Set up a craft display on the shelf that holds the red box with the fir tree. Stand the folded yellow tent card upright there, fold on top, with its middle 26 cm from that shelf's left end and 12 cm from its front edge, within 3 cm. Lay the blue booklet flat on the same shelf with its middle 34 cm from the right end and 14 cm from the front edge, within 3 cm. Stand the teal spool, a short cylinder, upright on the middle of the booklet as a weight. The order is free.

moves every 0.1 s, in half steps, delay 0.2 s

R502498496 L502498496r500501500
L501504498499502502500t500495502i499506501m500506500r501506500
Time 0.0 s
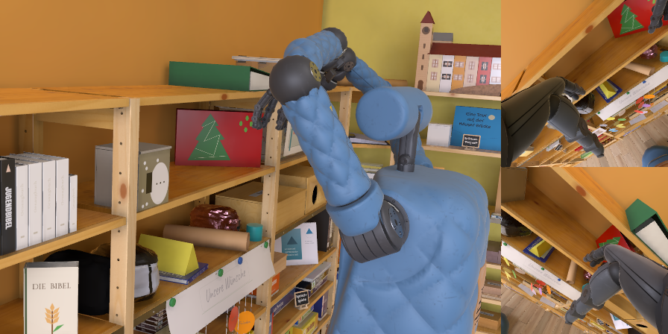C509 R534542690500600500409500541096t517487622i529606624m506607625r482607621e610530724 L520534621500600500591500459096t517513622i529394623m506393625r482393621e520505537

L497512501499508506500t500489502i499511501m500512500r501512500
L490524506497516510500i499507501m500512500r501512500
L480538512495522515500i500505500m500505500r500505500
L477548515493526519500t500497500i500504500m500504500r500503500
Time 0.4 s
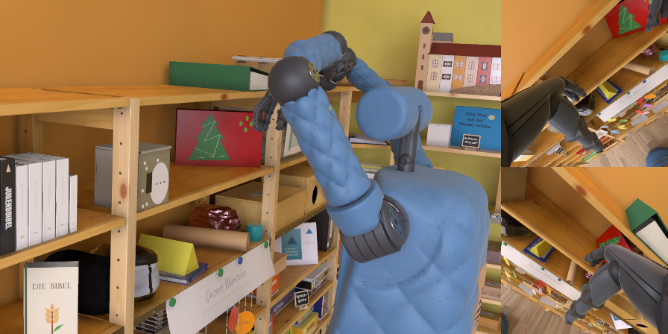C509 R534542690500600500409501541096t517487622i529606624m506607625r482607621e610530724 L519537622496600499589503454084t517504624i528403625m506403625r483404621e518506537

L476552517495530520500i500502500m500501500
L476554517495532520500t500487501i500507501m500505500
L476556517494530521500t500499500i500501500m500501500r500501500e474520503
L473560518494530521500t500490501i500507501m500504500e474520503
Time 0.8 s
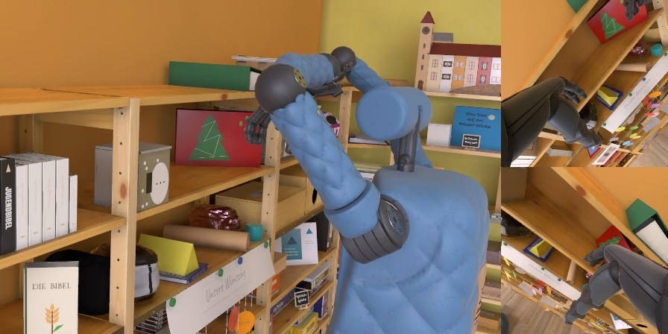C509 R534542690500600500409501541096t517487622i529606624m506607625r482607621e610530724 L512549626481598496575512435076t517499624i528407625m506406625r483406621e512511538

L469564520495532520500t500505499i500498499m500499500e468528506
L467570521495532520500e462534508
L463576524495530520500e461538510
L462578526495530520500e460542513
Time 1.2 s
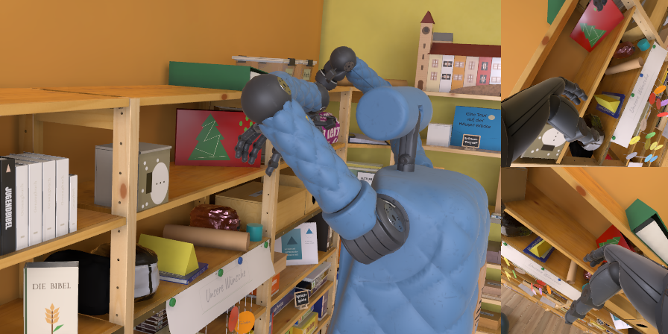C509 R534542690500600500409500541096t517487622i529606624m506607625r482607621e610530724 L505563632465594498555519419072t517497624i528409625m506408625r483407621e505516539

L462578526495532520500e461544514
L464580527495532520500e462546517
L466582528494530521500e464548522
L467584530494528524500e465552529
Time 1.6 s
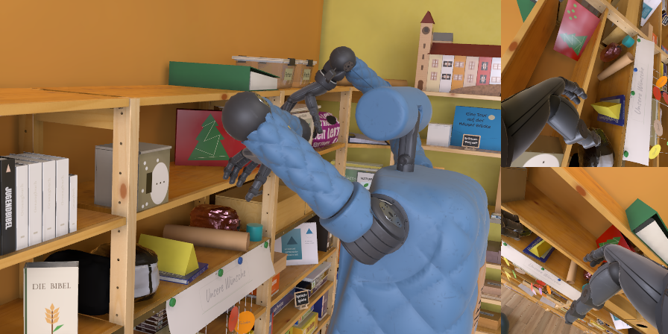C509 R534542690500600500409501541096t517487622i529606624m506607625r482607621e610530724 L495581638451587503531521407075t517499624i528407624m506407625r483407621e497526543

L468586533494528524500e467554530
L467586535493530523500e468558531
L467584535493530523500e473560531
L468580531493528523500e476560526
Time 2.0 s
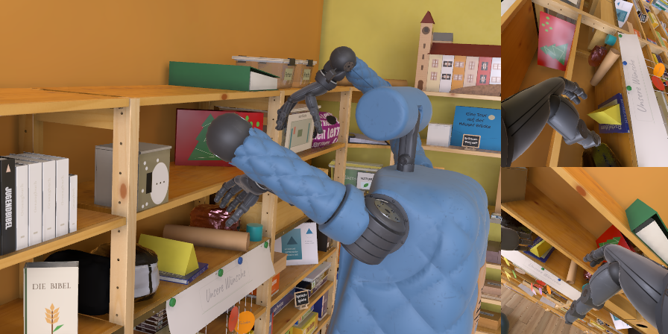C509 R534542690500600500409501541096t517487622i529606624m506607625r482607621e610530724 L487600646438578511507519402076t517500624i528407624m506407625r483407621e490537550

L469576527493528523500e479560523
L470570523494528524500e483556520
L472564519494528524500e486550515
L475558519493528523500
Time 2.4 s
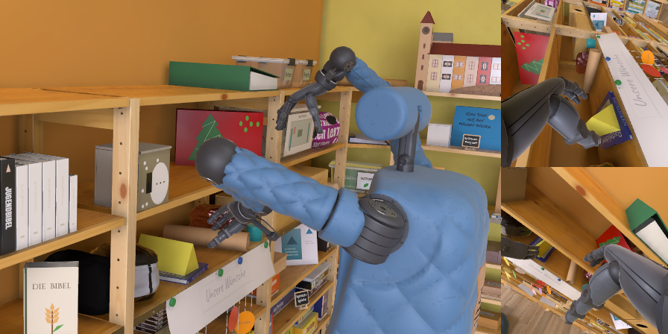C509 R534542690500600500409501541096t517487622i529606624m506607625r482607621e610530724 L479617654429567521483512402076t517500624i528407624m506407625r483407621e485550555

L476552517491526522500
L480542512494522517500
L487528507496516512500
L495514502498508508500
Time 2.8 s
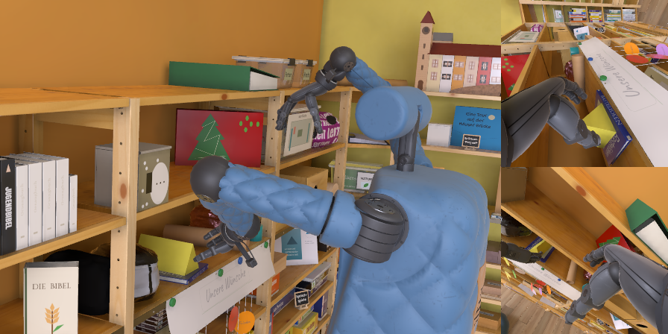C509 R534542690500600500409501541096t517487622i529606624m506607625r482607621e610530724 L474629658424557531463502407076t517500624i528407624m506407625r483407621e483558558

hold
L502498496
hold
hold
hold
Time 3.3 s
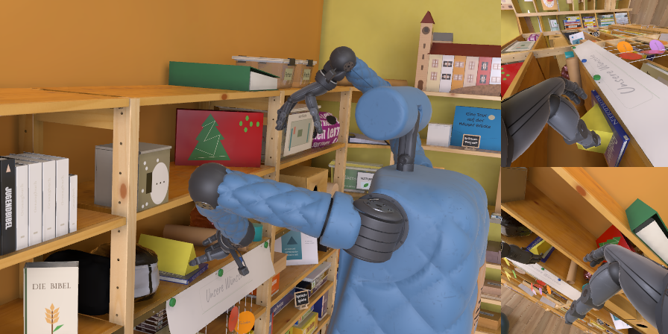C509 R534542690500600500409501541096t517487622i529606624m506607625r482607621e610530724 L473631659423554534460500408076t517500624i528407624m506407625r483407621e483560558

hold
L503494495
hold
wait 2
L489498504
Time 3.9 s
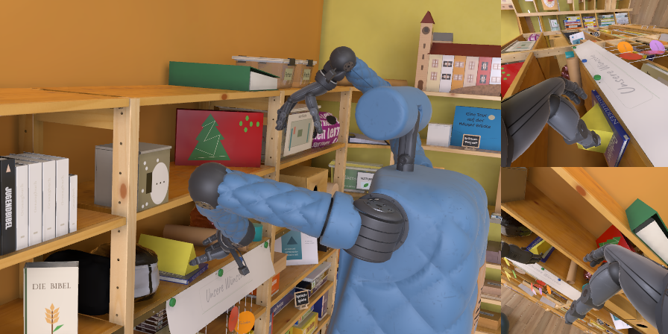C509 R534542690500600500409501541096t517487622i529606624m506607625r482607621e610530724 L473630659423554534460500408076t517500624i528407624m506407625r483407621e483560558

L475500510
L457502519e501510512
L443504525t500498500i500504500m500503500r500503500e503508517
L439506527t500495500i499506500m500505500r500505500e503516521
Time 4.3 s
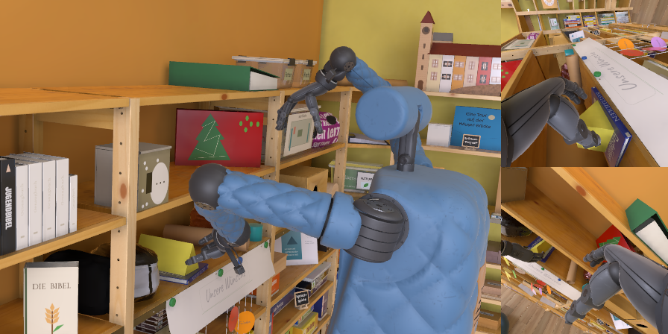C509 R534542690500600500409501541096t517487622i529606624m506607625r482607621e610530724 L467631662423554534460500408076t517500624i528407624m506407625r483407621e483561559

L443504525m500505500e503518521
L452502520t500498500i500501500m500501500r500504500e503514520
L461502514t500494500i500504500m500502500e503516517
L476500508t500498500i500501500e502512510
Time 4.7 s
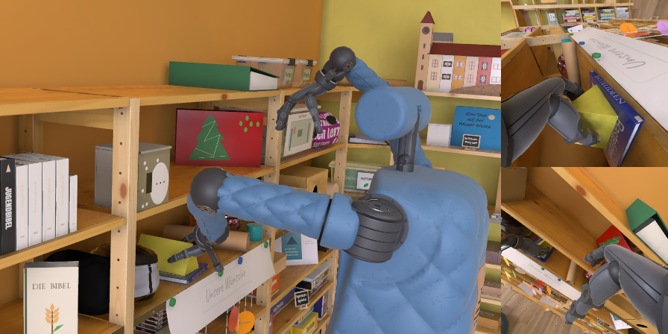C509 R534542690500600500409501541096t517487622i529606624m506607625r482607621e610530724 L454632668423554533460500408066t517495624i527413624m506412625r484412621e484564563

L487498504t500496500i500503500e502508510
Lt500501500i500499500e501504503
hold
hold
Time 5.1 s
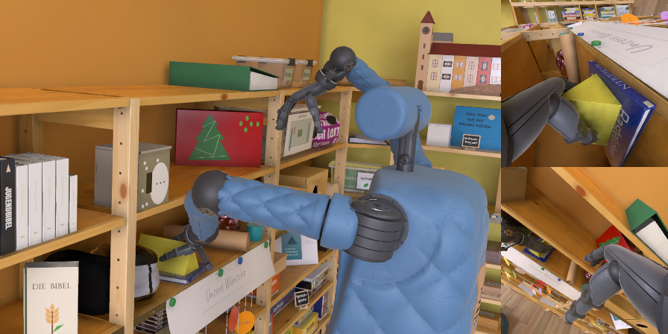C509 R534542690500600500409501541096t517487622i529606624m506607625r482607621e610530724 L450633669423554534460500409061t517492624i527415624m506413625r484413621e484565565

L500498496t500498500i500504500m500503500r500503500
Lt500496500i499506500m500505500r500505500
Lm500505500
Lt500496500i500505500m500505500r500505500
Lt500496500i500505500m500505500r500505500
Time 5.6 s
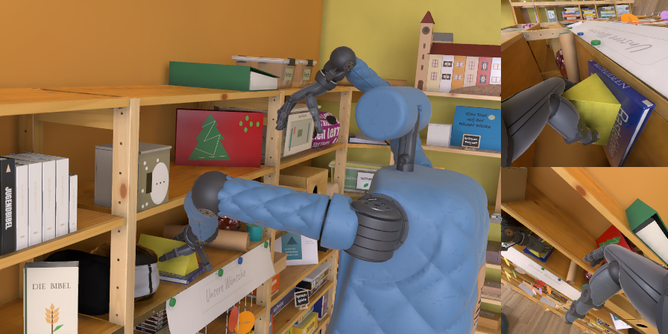C509 R534542690500600500409501541096t517487622i529606624m506607625r482607621e610530724 L450633669423554534460500408057t517491624i527418624m506416625r484416621e484566565

Lt500496500i500505500m500505500r500505500
Lt500501500i500500501m500505500r500505500
Li500499500m500505500r500505500
Lm500505500r500505500
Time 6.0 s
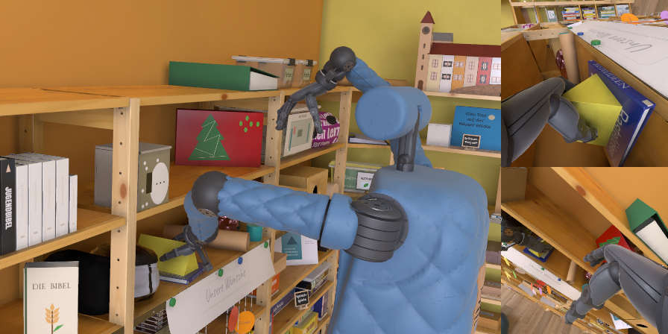C509 R534542690500600500409501541096t517487622i529606624m506607625r482607621e610530724 L450633669423554534460500408049t517488624i526422625m506422625r485422621e484566565

Lm500505500r500505500
Lm500505500r500505500
Lm500505500r500505500
Lm500505500r500505500
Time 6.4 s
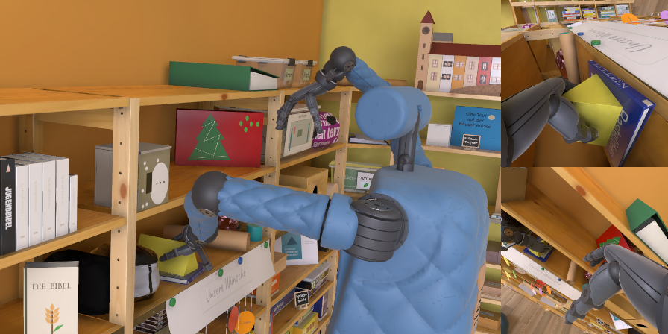C509 R534542690500600500409501541096t517487622i529606624m506607625r482607621e610530724 L450633669423554534460500408048t517490624i526421625m506428625r485428621e484566565

Lm500505500r500505500
Lt500493500i500503500m500501500r500500499
Lt501483498i499508499m500502498r500499500
Lt501474496i499512498m500504497r500498500
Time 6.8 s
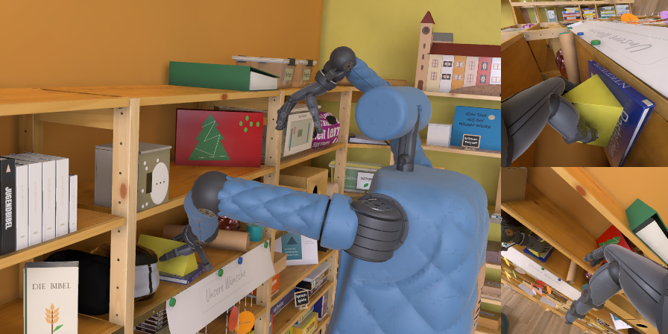C509 R534542690500600500409501541096t517487622i529606624m506607625r482607621e610530724 L450633669423554534460500408047t517491624i526421625m506433625r486434621e484566565

Lt502476496i499512498m500507497
Lt502475495i499515497m500511497r500501500
L502494496i499515498r500502500
L502490496
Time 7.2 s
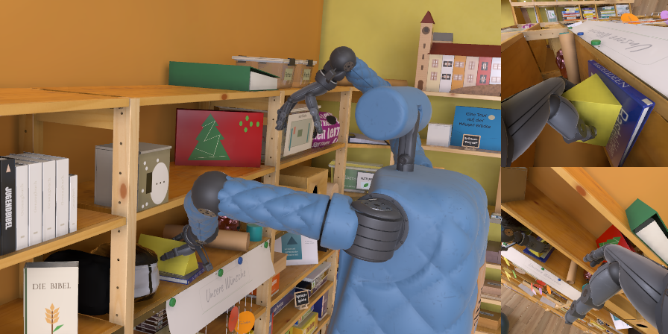C509 R534542690500600500409501541096t517487622i529606624m506607625r482607621e610530724 L450633669423554534460500408042t516485623i526423624m506431625r486432621e484566565

L502484496r500502500
L502480496
L502480496
L502486496e498504499
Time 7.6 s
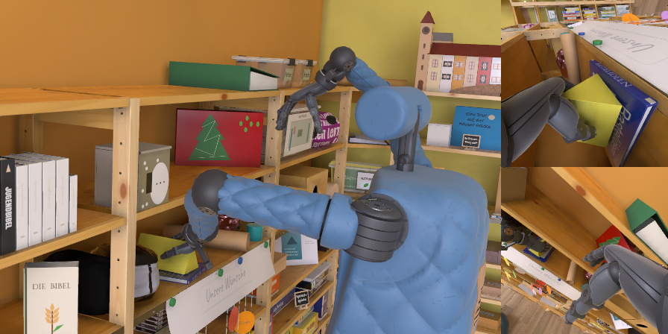C509 R534542690500600500409501541096t517487622i529606624m506607625r482607621e610530724 L450631669423554534460500408040t516485623i526424625m506431625r486434621e484563565

L502492496e498506495
L502496496e499506502
Le500504504
hold
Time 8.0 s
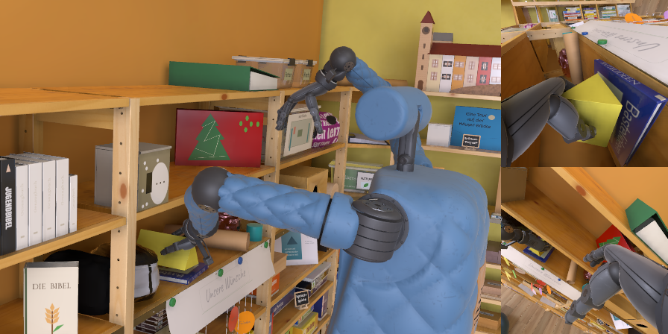C509 R534542690500600500409501541096t517487622i529606624m506607625r482607621e610530724 L450629669423554534460500408039t516484623i526424625m506432625r486435621e484563564

L505496496
L516492490
L532488485t504477496
L557480475
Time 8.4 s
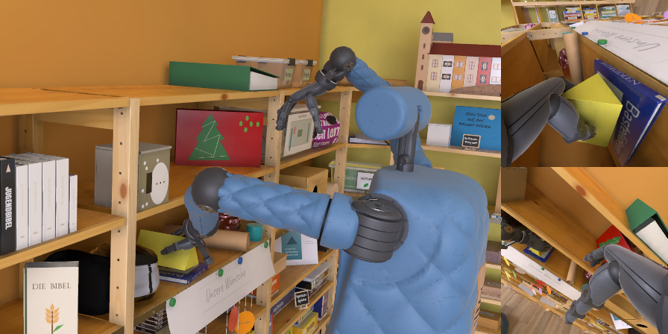C509 R534542690500600500409501541096t517487622i529606624m506607625r482607621e610530724 L451629669423554534460500408039t516484623i526425625m506432625r486435621e484563563

L577472467503500499500e499470475
L591470463t501483496i499511498m500508499r500504500e501468476
L594470460t499489497i499511497m500506500r501506500e504466479
L596470461i499510498m500506500r501507500e505472487
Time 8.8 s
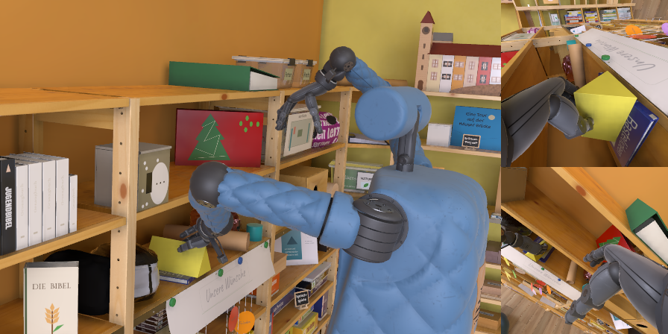C509 R534542690500600500409501541096t517487622i529606624m506607625r482607621e610530724 L464624664423554534460501408011t519466621i525434623m506441622r486435621e484557558

L596468461t499494499i499508498m500506500r501507500e506470492
L591464461502500501500t501494499m500505500r501506500e510466498
L589458462t501493498i500504499m500505499r500505500
L568460467t499509504i500495503m500500502
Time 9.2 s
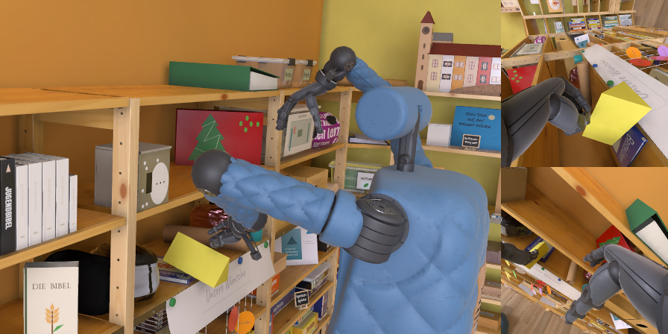C509 R534542690500600500409501541096t517487622i529606624m506607625r482607621e610530724 L485618656423554535460501409000t518457619i524445621m506448622r487443621e485550556

L533476483t499507505i500496503r500503500
Lt499506504i500498502
Lt499499502i500502501
Lt500495500i500504500
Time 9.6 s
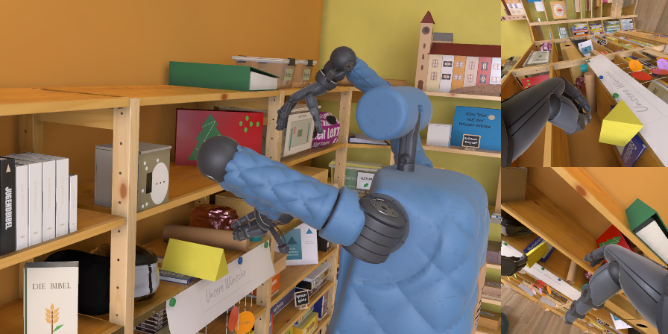C509 R534542690500600500409500541096t517487622i529606624m506607625r482607621e610530724 L496612651423553535460502409001t517463623i525441624m506449624r487447621e487546556

Lt500495500i500504500
Li500505500
Lt500505500i500498500m500493500r499494500
L499500497t500511500i501491500m500489501r499493499
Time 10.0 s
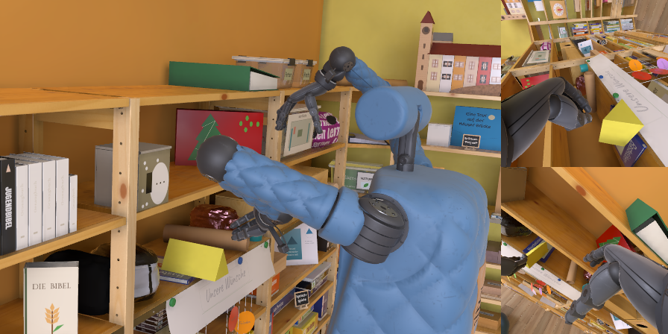C509 R534542690501600500409501541096t517487622i529606624m506607625r482607621e610530724 L496612652423554535460502409000t517459624i524445625m506449625r487448621e487546556

L493504501t500516500i501487500m500485500r499488500
L486508502t500518500i502484500m500484500r499486500
L483510503t500519499i502482500m500483499r498483501
L482510504500502500500t500519500i502481500m500482500r498481501
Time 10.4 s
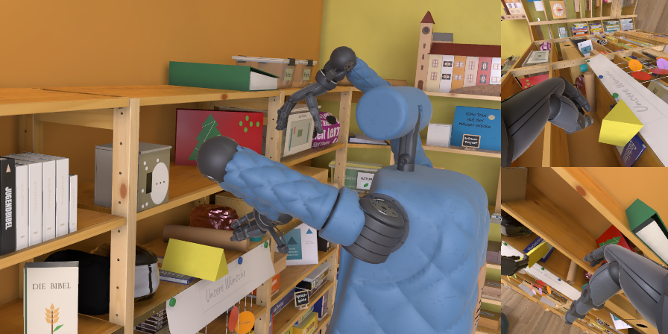C509 R534542690500600500409500541096t517487622i529606624m506607625r482607621e610530724 L495613652423554535460502409018t517471624i525436625m506436625r486439620e486547556

L482510504t500517500i502483500m500484500r498479500
L484512505498502499500m500488500r499487500
L482512504r499492499
R502498496 L482512504
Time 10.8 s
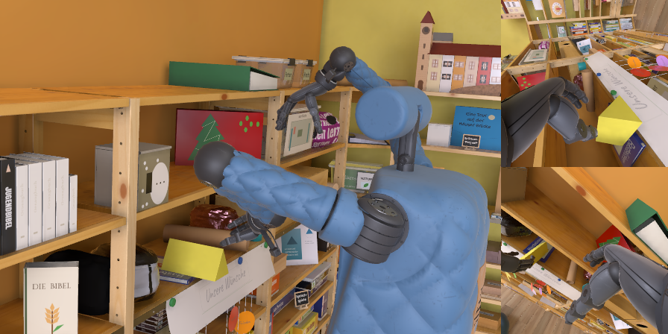C509 R534542690500600500409501541096t517487622i529606624m506607625r482607621e610530724 L491616654424554535459501409060t517492624i527414625m506416625r484416621e485550555

L480512503499500502500
L482512504
L482512504
L484512505500502500500e498508504
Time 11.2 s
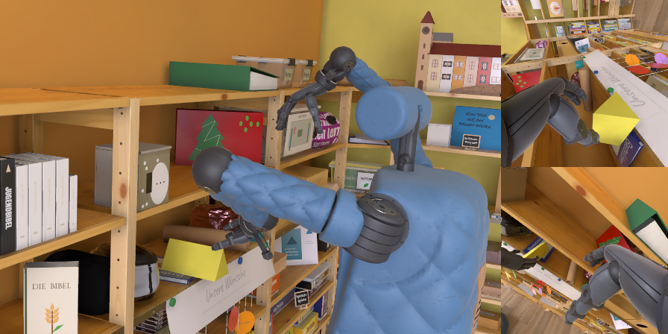C509 R534542690500600500409501541096t517487622i529606624m506607625r482607621e610530724 L486619655423554535458500409068t517496624i527411625m506411624r484411621e484552555

L484514505
L484514505
L485516503
L485516503
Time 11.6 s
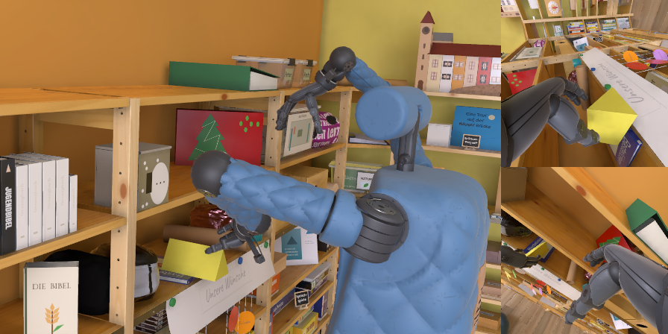C509 R534542690500600500409501541096t517487622i529606624m506607625r482607621e610530724 L482622657424554535458500409068t517496624i527411625m506411624r484411621e484555556

L487518504
L487516504
L487516504i500501500r500501500
L485516503t500495500i500503500m500501500
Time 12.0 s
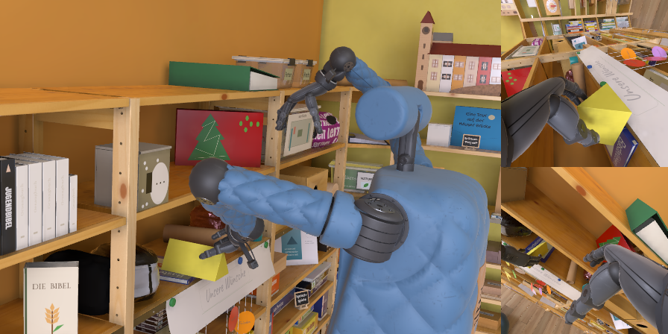C509 R534542690500600500409501541096t517487622i529606624m506607625r482607621e610530724 L478627659424554535458500409068t517496624i527411625m506411624r484411621e483559557

L485514503t500500499i500501500m500501500
L487512503t500499500
L489510504i500499500
L489510504
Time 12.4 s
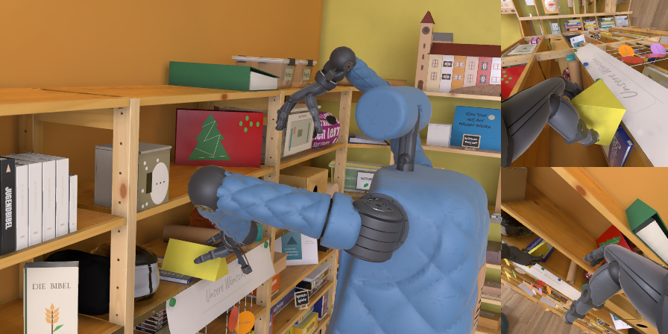C509 R534542690500600500409501541096t517487622i529606624m506607625r482607621e610530724 L475630660424554535458500409064t517494623i527413625m506412624r484412621e483563558

L489508504
L493504501
L496502498
hold
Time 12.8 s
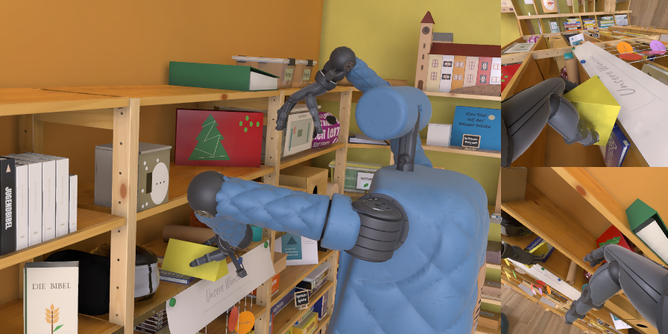C509 R534542690500600500409501541096t517487622i529606624m506607625r482607621e610530724 L472633662424554535458500409065t517494624i527413625m506412624r484412621e483565558

hold
Li500501500m500501500r500502500
Lt500496500i500505500m500505500r501506500
hold
Lt500496500i500505500m500505500r500505500
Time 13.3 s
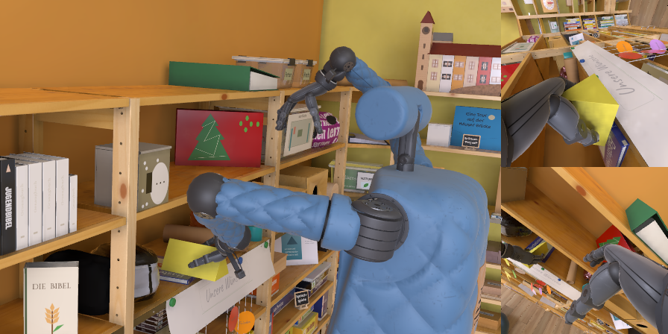C509 R534542690500600500409501541096t517487622i529606624m506607625r482607621e610530724 L472633662424554535458500409063t517494624i527414625m506413625r484414621e482565558

Lt500496500i500505500m500505500r500505500
Lt500496500i500505500m500505500r500505500
Lt500496500i500505500m500505500r500505500
Lt500501500i500501500m500505500r500505500
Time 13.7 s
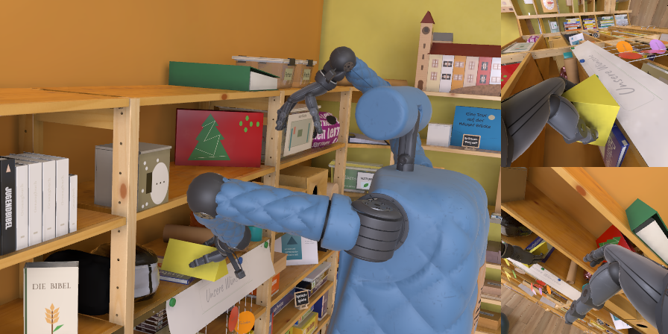C509 R534542690500600500409501541096t517487622i529606624m506607625r482607621e610530724 L472633662424554535458500409052t517489624i527420625m506420625r484421621e482565558

Lm500505500r500505500
Li500499500m500505500r500505500
Lm500505500r500505500
Lm500505500r500504500
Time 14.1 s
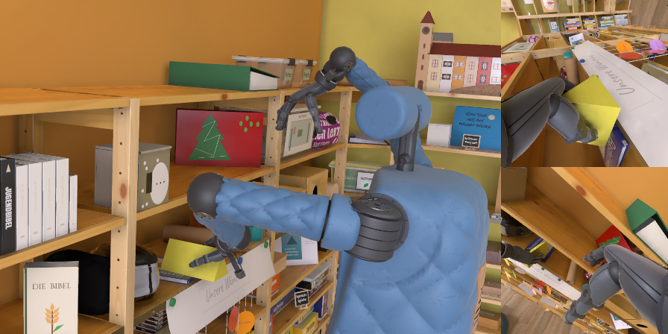C509 R534542690500600500409501541096t517487622i529606624m506607625r482607621e610530724 L472633662424554535458500409050t517490624i527420625m506426625r485426621e482565558

Lm500505500r500504500
Lm500505500r500504500
Lt501493500i500503500m500501500r500500501
Lt501483498i499508499m500502498r500499500
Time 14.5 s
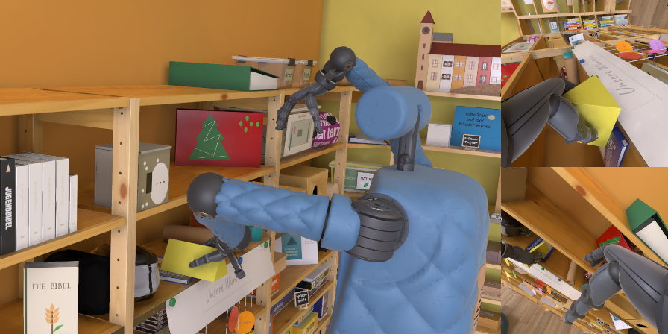C509 R534542690500600500409501541096t517487622i529606624m506607625r482607621e610530724 L472633662424554535458500409049t517491624i527420625m506431625r485431621e482565558

Lt502474496i499513498m500505498
L501496498t502476496i499512498m500507497
L501492498t502475496i499515498m500511498r500502500
L504486497m500511497
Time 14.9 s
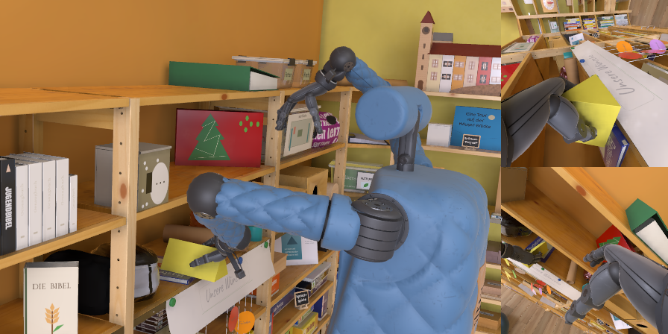C509 R534542690500600500409501541096t517487622i529606624m506607625r482607621e610530724 L471633662424554535458500409044t516486623i526422625m506429625r485431621e482565558

L504480497i499515498m500512497r500503500e504476502
L502482496t503477495i499515497m500511497r500504500e504478502
L501486498t503478495i499515497m500511497r500504500
hold
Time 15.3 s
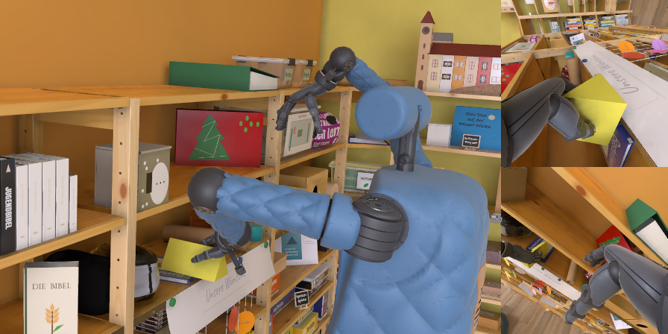C509 R534542690500600500409501541096t517487622i529606624m506607625r482607621e610530724 L472630662424554536458500409031t516479623i526427624m506435624r486434621e483562559

L501494498t502479495i499514497m500511497r500503500
hold
Lt502478495i499514497m500510497r500503500
Lt502480495i499512497
Lt501491498i500505499m500504498r500501500
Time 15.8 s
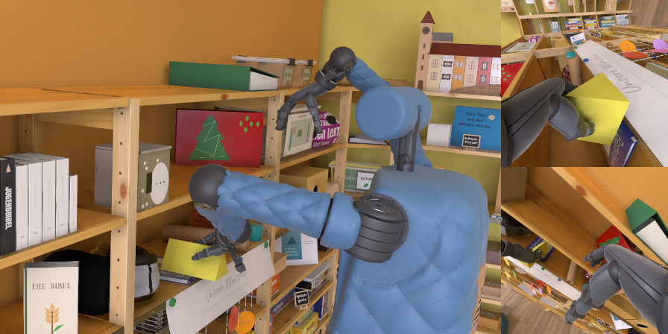C509 R534542690500600500409501541096t517487622i529606624m506607625r482607621e610530724 L472629662424554536458500409028t516478623i526430624m506437625r486439621e483561559

Lt501500500i500499500m500499500r500498500
Lt500501500i500498500m500498500r500497500
Lt500502500i500498500m500497500r500496500
Lt500502500i500498500m500497500r500496500
Lt500504500i500496500m500496500r500495500
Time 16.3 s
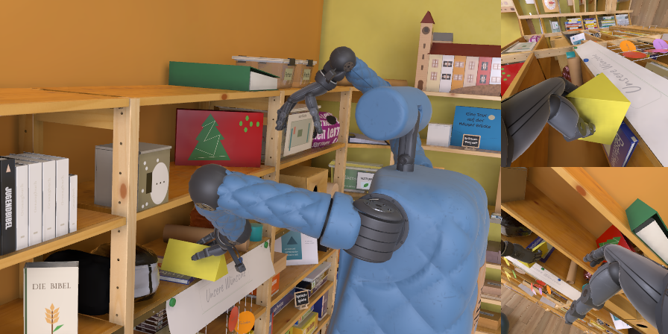C509 R534542690500600500409501541096t517487622i529606624m506607625r482607621e610530724 L472629662424554535458500409031t516480623i526428624m506436625r486437621e483561559

Lt500508500i501490500m500486500r499486500
Lt501513500i501486500m500482500r498480500
Lt501516500i502482500m500478500r498482501
Lt501518500i501485501m500479500r498481500
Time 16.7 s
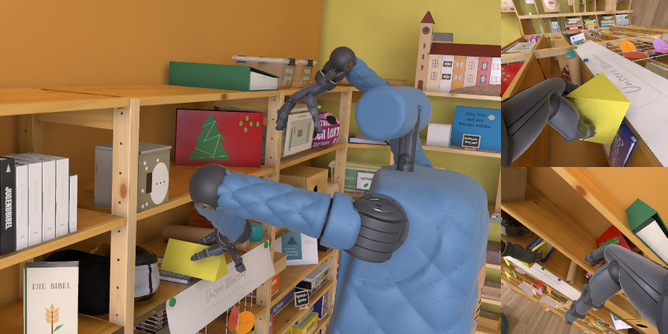C509 R534542690500600500409501541096t517487622i529606624m506607625r482607621e610530724 L472630662424554535458500409045t516485623i526421625m506427625r485427621e483561559

Lt500514500i501489500m500484499r499485500
Lt500507500i501494500r499489499
hold
Lm500499500r500498500
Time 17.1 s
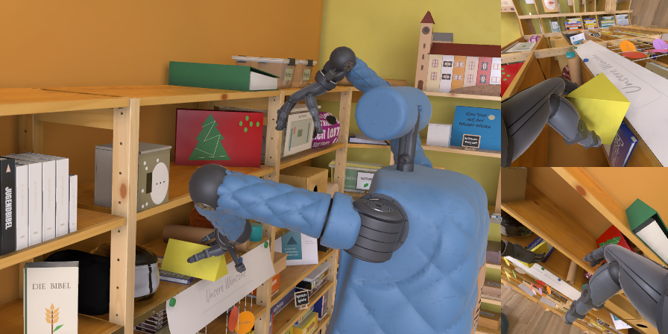C509 R534542690500600500409501541096t517487622i529606624m506607625r482607621e610530724 L472629662424554535458500409085t517505624i528403625m506403625r483405621e483561559

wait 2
L502496496
hold
L503492495
L505490494
L516486490
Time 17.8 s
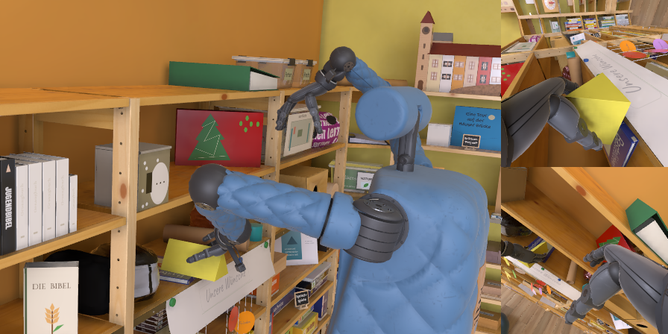C509 R534542690500600500409501541096t517487622i529606624m506607625r482607621e610530724 L472629662424554535458500409088t517505624i528401625m506401624r483401621e483561558

L529482483
L536482478507498499500
L540486475515496497500
L536494473524496497500
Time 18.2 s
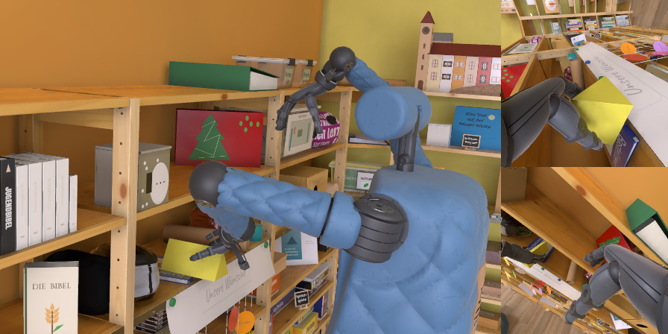C509 R534542690500600500409501541096t517487622i529606624m506607625r482607621e610530724 L476626660424554536458501409088t517505624i528401625m506401624r483401621e483559556

L530500472531494496500
Re496500500 L527502473536494496500e491582460
L526502475538494497500e498582463
L526504475536492496500e503580468
